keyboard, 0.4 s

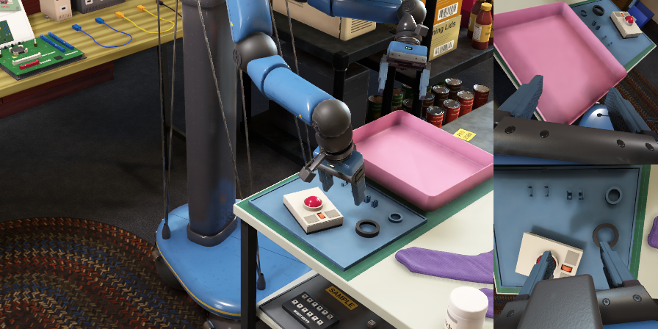R 212 999 1430, 20 95 24, 77 0 -63, 71. L 398 960 1820, -17 62 -76, -99 -13 11, 94. Base. Camera 1093, 0 55 84, 100 0 0

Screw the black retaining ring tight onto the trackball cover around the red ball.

R> d44 f25 s22 k11 q7 j8
